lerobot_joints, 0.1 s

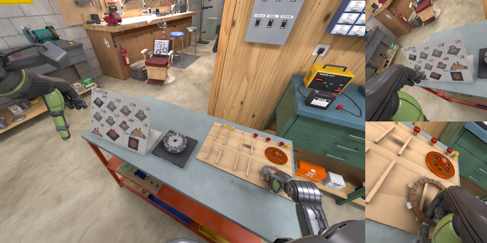R joints -26 13 36 121 14 -70 30, 273 -472 13, 6 9 -99, 65 -76 -3, 7, tips 18 30 107, 18 61 108, 7 44 74, -10 40 66, -21 39 59. L joints 103 53 -66 122 80 -101 65, 423 193 427, 0 0 -100, -100 0 0, 96, tips 15 12 123, 21 -106 124, 4 -106 125, -13 -107 122, -28 -104 102. Torso joints 462. Base. Camera 102 -19 657, 72 -16 -67, -22 -97 0
{"right_j1.pos": -26.4, "right_j2.pos": 12.9, "right_j3.pos": 35.6, "right_j4.pos": 120.7, "right_j5.pos": 14.3, "right_j6.pos": -69.8, "right_j7.pos": 29.9, "right_grip.pos": 7, "right_thumb_x.pos": 17.6, "right_thumb_y.pos": 29.9, "right_thumb_z.pos": 106.6, "right_index_x.pos": 18.0, "right_index_y.pos": 60.7, "right_index_z.pos": 108.4, "right_middle_x.pos": 6.6, "right_middle_y.pos": 43.6, "right_middle_z.pos": 74.1, "right_ring_x.pos": -9.9, "right_ring_y.pos": 40.4, "right_ring_z.pos": 65.7, "right_little_x.pos": -21.4, "right_little_y.pos": 38.6, "right_little_z.pos": 59.2, "left_j1.pos": 103.1, "left_j2.pos": 52.8, "left_j3.pos": -65.8, "left_j4.pos": 121.5, "left_j5.pos": 80.4, "left_j6.pos": -101.2, "left_j7.pos": 65.0, "left_grip.pos": 100, "left_thumb_x.pos": 15.0, "left_thumb_y.pos": 12.0, "left_thumb_z.pos": 123.1, "left_index_x.pos": 21.1, "left_index_y.pos": -105.6, "left_index_z.pos": 124.2, "left_middle_x.pos": 4.0, "left_middle_y.pos": -106.2, "left_middle_z.pos": 125.3, "left_ring_x.pos": -12.6, "left_ring_y.pos": -106.9, "left_ring_z.pos": 121.5, "left_little_x.pos": -28.2, "left_little_y.pos": -104.4, "left_little_z.pos": 102.2, "t1.pos": 461.7, "forward.pos": 0.0, "left.pos": 0.0, "turn_left.pos": 0.0}

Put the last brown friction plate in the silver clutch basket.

{"right_j1.pos": -26.4, "right_j2.pos": 12.9, "right_j3.pos": 35.6, "right_j4.pos": 120.6, "right_j5.pos": 14.3, "right_j6.pos": -69.8, "right_j7.pos": 29.9, "right_grip.pos": 6, "right_thumb_x.pos": 17.6, "right_thumb_y.pos": 31.9, "right_thumb_z.pos": 104.6, "right_index_x.pos": 18.0, "right_index_y.pos": 58.7, "right_index_z.pos": 106.4, "right_middle_x.pos": 6.6, "right_middle_y.pos": 43.6, "right_middle_z.pos": 73.1, "right_ring_x.pos": -9.9, "right_ring_y.pos": 40.4, "right_ring_z.pos": 64.7, "right_little_x.pos": -20.8, "right_little_y.pos": 38.8, "right_little_z.pos": 59.0, "left_j1.pos": 103.1, "left_j2.pos": 52.8, "left_j3.pos": -65.8, "left_j4.pos": 121.5, "left_j5.pos": 80.4, "left_j6.pos": -101.2, "left_j7.pos": 65.0, "left_grip.pos": 100, "left_thumb_x.pos": 15.0, "left_thumb_y.pos": 11.9, "left_thumb_z.pos": 123.1, "left_index_x.pos": 21.1, "left_index_y.pos": -105.6, "left_index_z.pos": 124.2, "left_middle_x.pos": 4.0, "left_middle_y.pos": -106.2, "left_middle_z.pos": 125.3, "left_ring_x.pos": -12.6, "left_ring_y.pos": -106.9, "left_ring_z.pos": 121.5, "left_little_x.pos": -28.2, "left_little_y.pos": -104.3, "left_little_z.pos": 102.2, "t1.pos": 461.7, "forward.pos": 0.0, "left.pos": -0.1, "turn_left.pos": 0.0}
